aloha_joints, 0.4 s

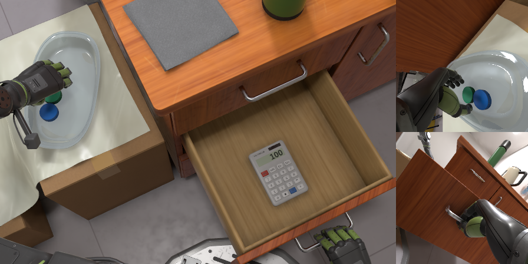R joints -29 33 -22 107 -41 18 52, 286 -101 403, 46 46 -76, 54 55 64, 0, tips 14 48 122, 21 53 126, 4 48 124, -12 48 121, -28 59 110. L joints -22 77 -2 77 113 -28 -75, 396 595 465, 18 29 -94, -84 54 0, 56, tips 15 -11 124, 21 -83 125, 4 -83 125, -12 -84 122, -28 -86 109. Torso joints 105. Camera 107 124 1485, 29 11 -95, 33 -94 -1
[-0.380, 1.339, -0.039, 1.350, 1.973, -0.490, -1.310, 0.59, 0.015, -0.011, 0.124, 0.021, -0.083, 0.125, 0.004, -0.083, 0.125, -0.012, -0.084, 0.122, -0.028, -0.086, 0.109, -0.514, 0.569, -0.385, 1.862, -0.720, 0.313, 0.909, 0.00, 0.014, 0.048, 0.122, 0.021, 0.053, 0.126, 0.004, 0.048, 0.124, -0.012, 0.048, 0.121, -0.028, 0.059, 0.110, 0.105]

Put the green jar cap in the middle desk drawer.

[-0.331, 1.305, -0.071, 1.325, 1.950, -0.500, -1.327, 0.59, 0.015, -0.011, 0.124, 0.021, -0.083, 0.125, 0.004, -0.082, 0.125, -0.012, -0.084, 0.122, -0.028, -0.086, 0.109, -0.532, 0.571, -0.373, 1.876, -0.717, 0.312, 0.905, 0.00, 0.019, 0.074, 0.108, 0.020, 0.033, 0.116, 0.005, 0.042, 0.121, -0.012, 0.044, 0.119, -0.027, 0.055, 0.109, 0.105]
